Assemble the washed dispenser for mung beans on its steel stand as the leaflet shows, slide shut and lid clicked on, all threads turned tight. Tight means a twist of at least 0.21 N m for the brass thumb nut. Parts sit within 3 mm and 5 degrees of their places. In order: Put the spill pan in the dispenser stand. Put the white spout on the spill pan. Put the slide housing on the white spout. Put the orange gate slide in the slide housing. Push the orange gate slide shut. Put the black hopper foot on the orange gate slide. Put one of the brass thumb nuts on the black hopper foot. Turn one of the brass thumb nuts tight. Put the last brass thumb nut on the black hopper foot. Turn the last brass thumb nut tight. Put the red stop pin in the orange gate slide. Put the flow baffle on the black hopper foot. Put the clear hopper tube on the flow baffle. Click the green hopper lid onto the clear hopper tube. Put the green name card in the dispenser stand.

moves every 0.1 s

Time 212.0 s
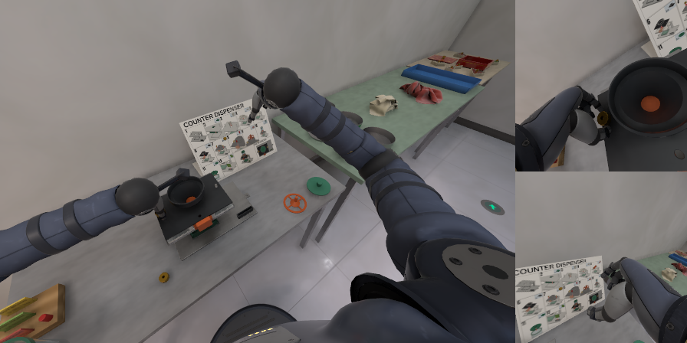C547 R494571380464587535522471593043t515507624i515587625m506544574r490540566l478539559e573580326 L422623318499600499573500431018t515476624i516430626m507457574r490458564l478460558e376575253 E479547

L500487500r500501501
L500487500l501501501
L499490500r500501501
hold
L500499500
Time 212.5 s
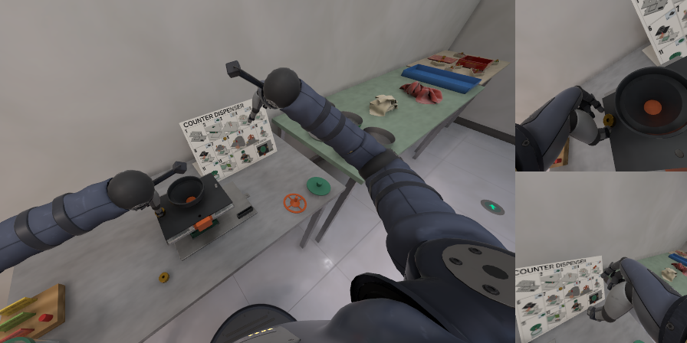C547 R494571380464587535522471593043t515507624i515587625m506544574r490540566l478539559e573580326 L422618319499600499572500431017t515476624i516430626m507457574r490460566l479461559e376573253 E479547

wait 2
Lt500501500i499499500
Lt500507501i500492501m499500506
Lt500519502i502481502m498490530
Lt501525501i506474501m498464547
Lt501526498i506478498m498440541
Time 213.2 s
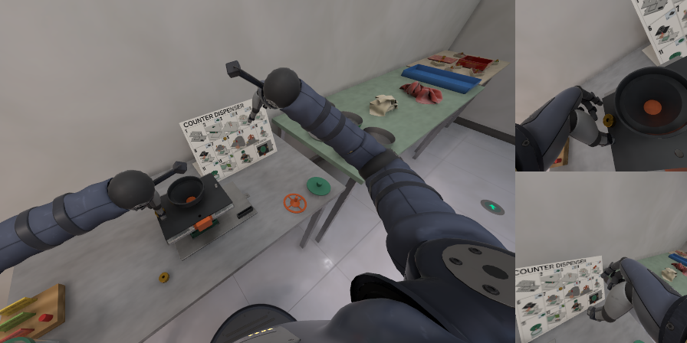C547 R494571380464587535522471593043t515507624i515587625m506544574r490540566l478539559e574580326 L422618319499600499572500431048t515493626i517411628m505447605r490460566l479461559e376573253 E479547

Li506485497m502448520
Lt500512498i504490498m502471504
Li502495499m502490500
Li501498499
hold
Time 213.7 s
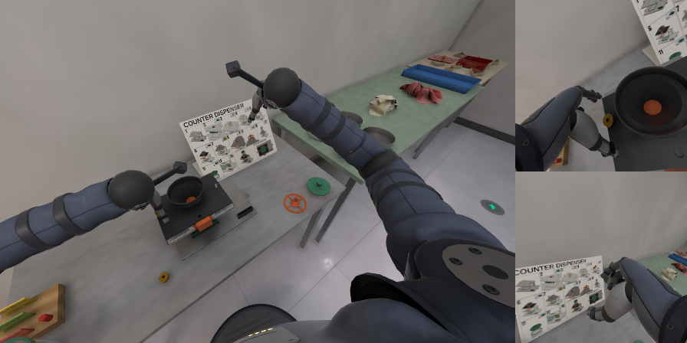C547 R494571380464587535522471593043t515507624i515587625m506544574r490540566l478539559e574580326 L422618319499600499572500431096t515512623i524395625m506394626r490460566l479461559e376573253 E479547

Lt500492502i500503501m500503500
Lt499482502i500510500m500511500
Lm500511500
Lt500489500i500508499m500511500
Lt500490499i500509499m500511499
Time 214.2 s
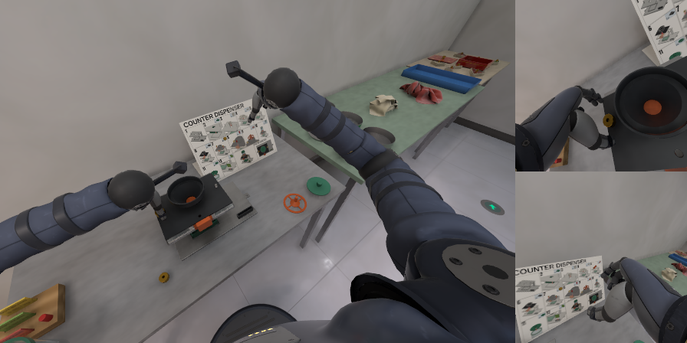C547 R494571380464587535522471593043t515507624i515587625m506544574r490540566l478539559e574580326 L422618319499600499572500431071t515494625i524409625m506407626r490460566l479461559e376573253 E479547

Lt500489500i500511500m500511500
Lt500489500i500512500m500512500
Lt500496500i500506500m500511500
Lt500498500i500505500m500505500
Lt500502500i500501500m500501500
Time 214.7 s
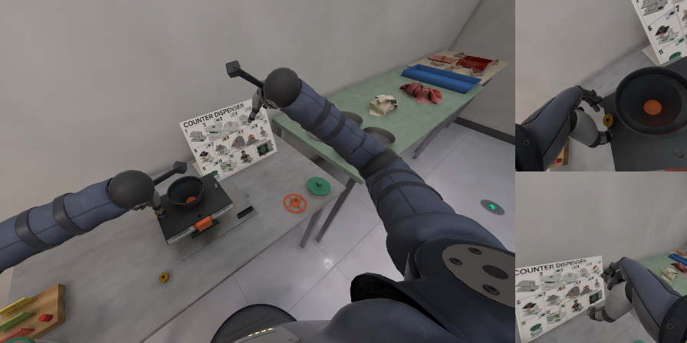C547 R494571380464587535522471593043t515507624i515587625m506544574r490540566l478539559e574580326 L422618319499600499572500431046t515484625i524422625m506422625r490460566l479461559e376573253 E479547

Lt500496500i500503500m500501500r500500499
Lt500499500m500502500r500499500
Lt500496500i500502500r500500499
Lt500500499r500500501
Lt500500499m500501500
L500505499t500501500
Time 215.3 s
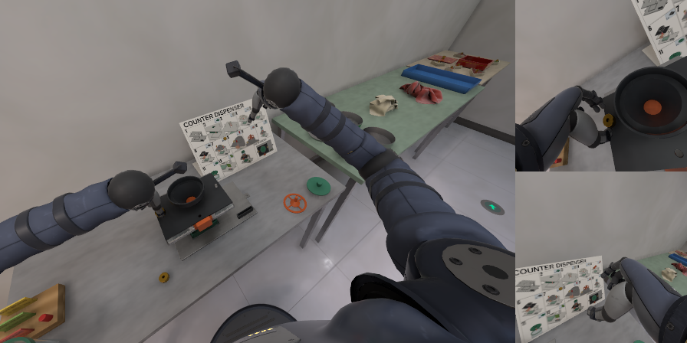C547 R494571380464587535522471593043t515507624i515587625m506544574r490540566l478539559e573580326 L422618319499600499572500431042t515481624i523424625m506424625r490460566l479461559e376573253 E479547

L500511499
L500513500
L500511500501500500500
L500507500e500500499
L500503499
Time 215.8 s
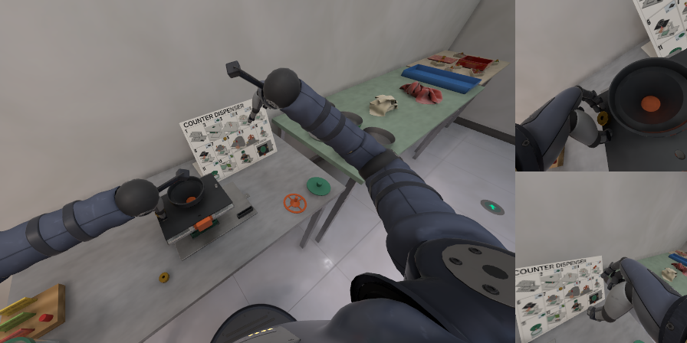C547 R494571380464587535522471593043t515507624i515587625m506544574r490540566l478539559e574581326 L422624318499600500572500431042t515482624i523424625m506425625r490460566l479461559e376576252 E479547

hold
hold
Lt500497500i500503500m500503500
Lt500495500i500505500m500505500
Li500505500m500505500
Lt500496500i500505500m500505500
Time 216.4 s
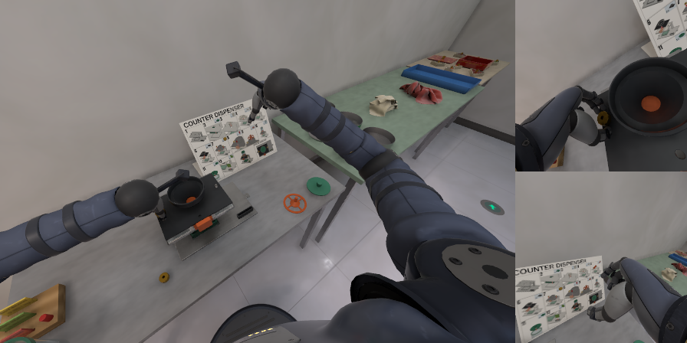C547 R494572380464587535522471593043t515507624i515587625m506544574r490540566l478539559e574581326 L422624318499600500572500431033t515478624i523429625m506430625r490460566l479461559e376575252 E479547

Lt500496500i500505500m500505500
Lt500496500i500505500m500505500
Lt500496500i500505500m500505500
Lt500496500i500505500m500505500
Lt499500500i500501500m500505500
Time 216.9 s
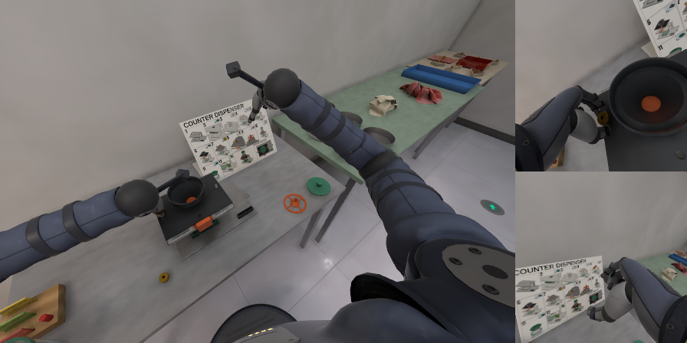C547 R494571380464587535522471593043t515507624i515587625m506544574r490540566l478539559e574581326 L422624318499600500573500431023t515474625i524435626m506437626r490460566l479461559e376575252 E479547

Lt500495499i500503499m500502499r500500499
Lt502480494i499510497m500508496r500500497l500500498
Lt503471490i498514495m500512494
L501500500500501500500r500500497l501500497
L500499501500506501500i498515495m499512495r500500497
L500499501500512500500t503471489i497516495m499513494r500500497l501499498
